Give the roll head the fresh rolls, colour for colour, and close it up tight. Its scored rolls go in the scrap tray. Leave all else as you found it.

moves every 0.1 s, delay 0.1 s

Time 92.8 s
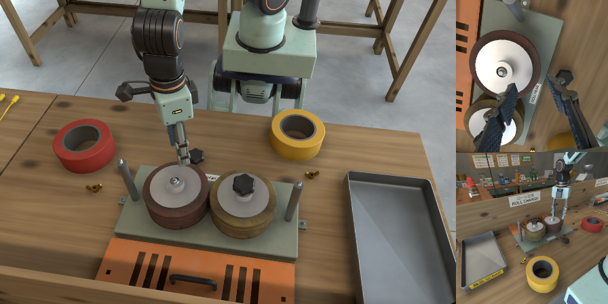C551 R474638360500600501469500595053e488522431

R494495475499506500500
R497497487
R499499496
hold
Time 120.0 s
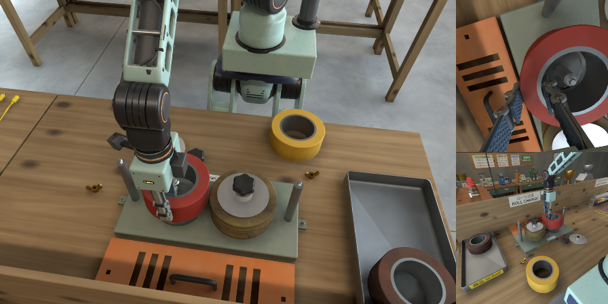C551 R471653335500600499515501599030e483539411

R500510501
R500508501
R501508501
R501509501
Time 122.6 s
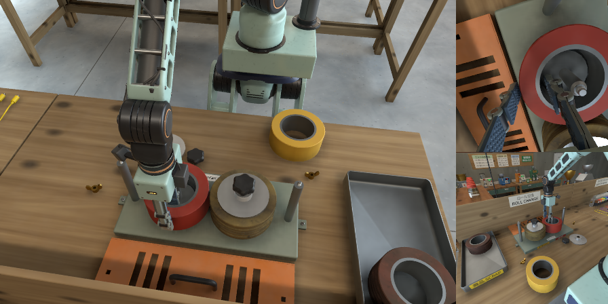C551 R471655335500600500515500599045e484539411

R500445503
R498447507500498500508
R496455516500497500500
R494465528500496500500
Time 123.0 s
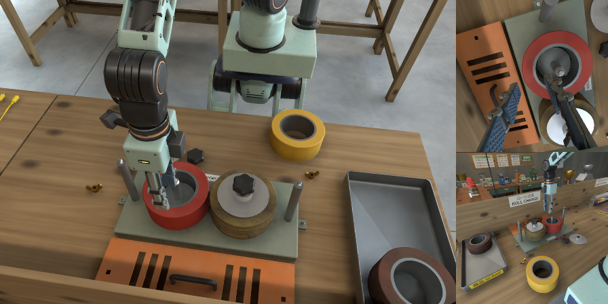C551 R471633337499600499513501599051e488529420

R491475541501495499500
R488484551501493499500
R487492557501492500500
R488497560501492500500
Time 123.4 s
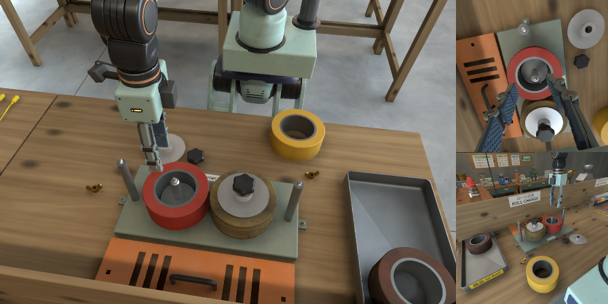C551 R467623357500600499505501600053e492518437

R488505559501492500500
R487512558501492500500
R488523552501492500500
R489534546501492500500
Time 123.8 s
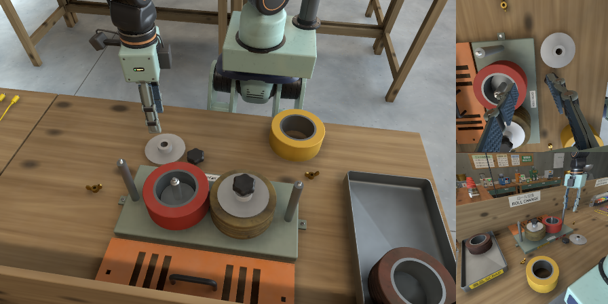C551 R462626382499600499492501600053e499512450

R491545537501492500500
R493551527501493500500
R496552517501494500500
R498549510500495500500
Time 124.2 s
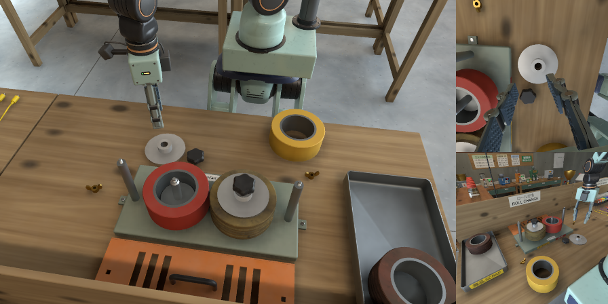C551 R458646397500600500481500598053e490515449

R499539505500496501500
R500528502
R500517500
R500507500500500500500
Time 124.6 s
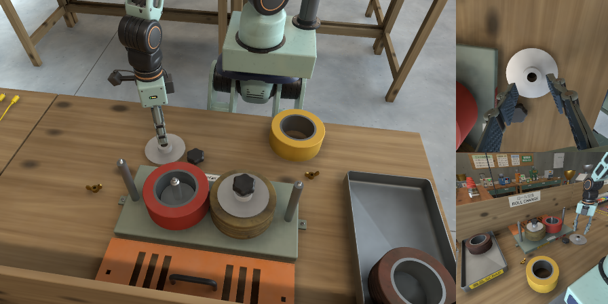C551 R458662399500600500476500597053e482521444

hold
hold
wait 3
R499500499
hold
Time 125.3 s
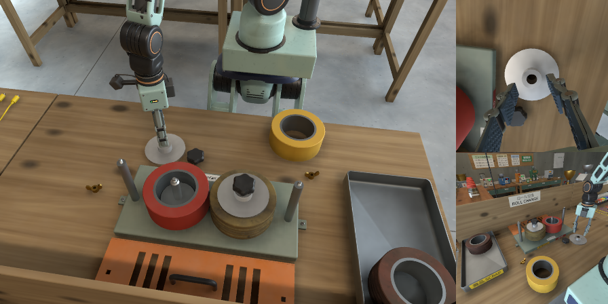C551 R458663399500600500476500597053e482521444

hold
R500501500
R500507500
R500514500
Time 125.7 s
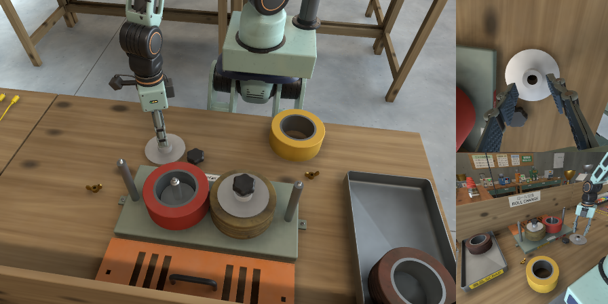C551 R458664399500600500477500597053e481522443

R501518499
R501519499
R500516500
R500511500
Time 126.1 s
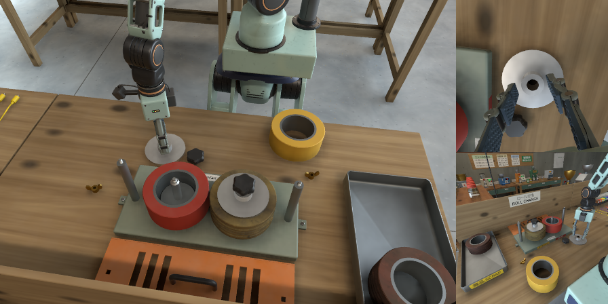C551 R458672398500600500476500597053e477526439

R500505500
hold
R500500501500499500500
R500500500500499500472
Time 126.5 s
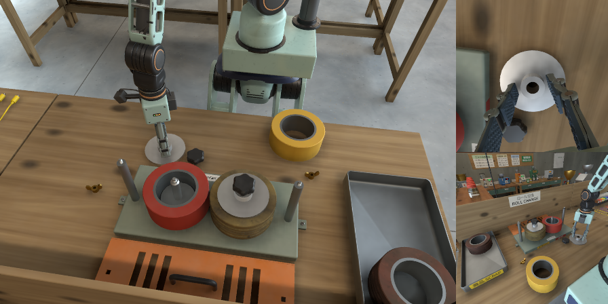C551 R458673398500600500476500597053e476527438

R500500500
hold
hold
hold
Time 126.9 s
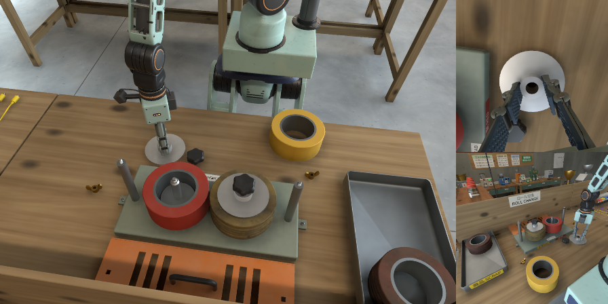C551 R458673398500600500476500597037e476527438

hold
hold
hold
R500490500
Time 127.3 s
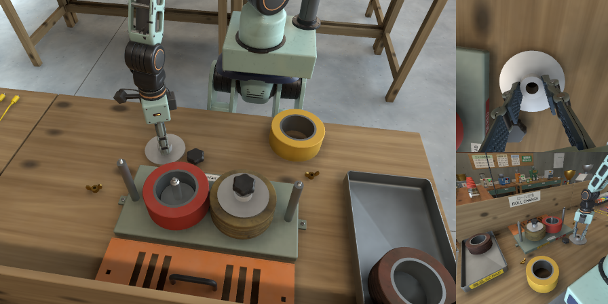C551 R458673398500600500476500597036e476527438

R500479499
R501464497
R502453495
R504447489
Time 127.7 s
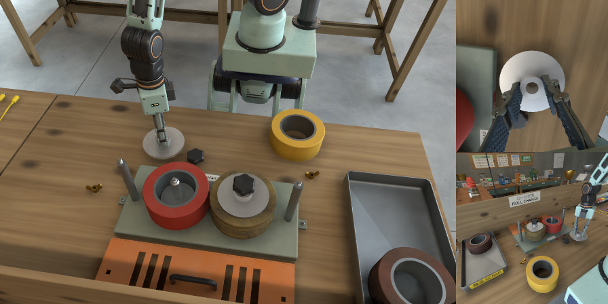C551 R458659397500600500476500597036e484519445

R506449481
R509455472
R512464464
R514475456
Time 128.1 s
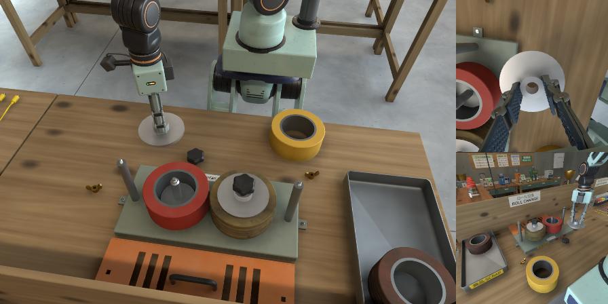C551 R462640386500600500476500597036e493515447

R516484449
R517492447
R517495448499501500500
R515497454e490515474
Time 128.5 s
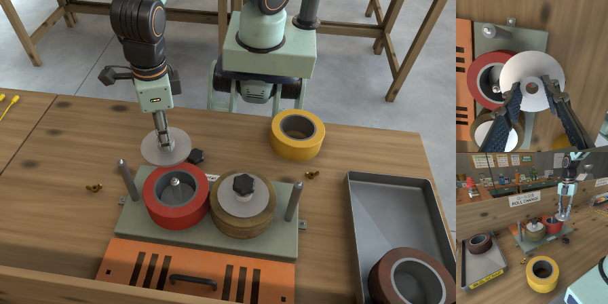C551 R469635364500600501476499597036e490519436

R512498462
R508501472
R506502481
R503501491
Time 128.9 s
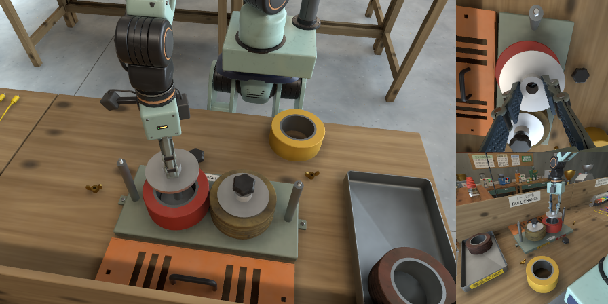C551 R473635350500600500477500597036e487525427

R500500498
hold
hold
R500504501
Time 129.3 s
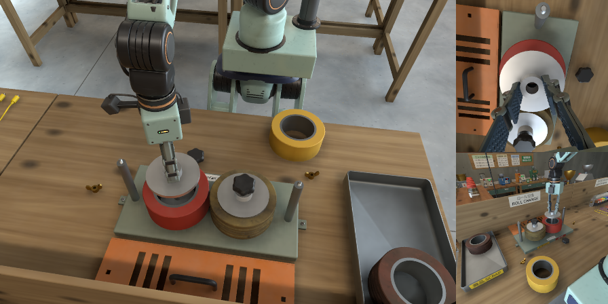C551 R473636350500600500477500597036e487525427

R500509501
R500512500
R500512500
R500511500
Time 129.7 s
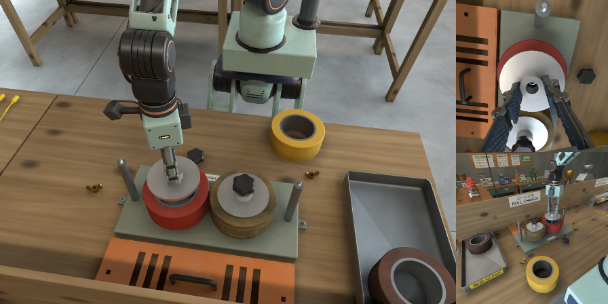C551 R473641350500600500477500597036e486526425

R500511500
R500511500
R500512500
R500511500
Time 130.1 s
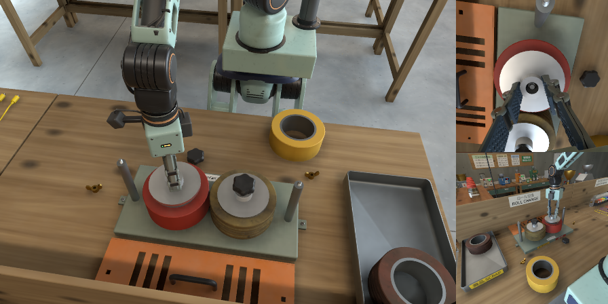C551 R473646350500600500476500597036e485528423

R500509500
R500505500
R500502500
hold
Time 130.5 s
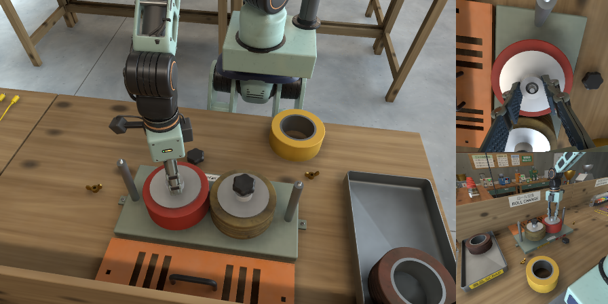C551 R473648350500600500477500597036e484529422

hold
R500500500
hold
hold
hold
R500499500
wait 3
R500500500500500500517
hold
hold
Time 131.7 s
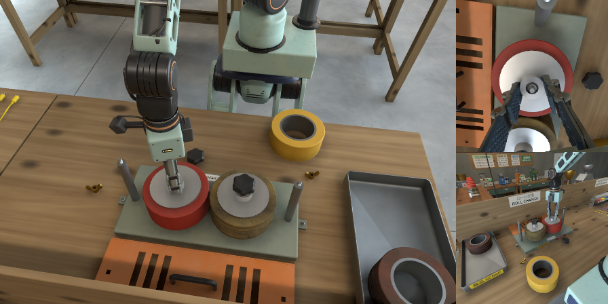C551 R473648350500600500476500597047e484529423

hold
R500497500
R500487500
R501478502500499500500
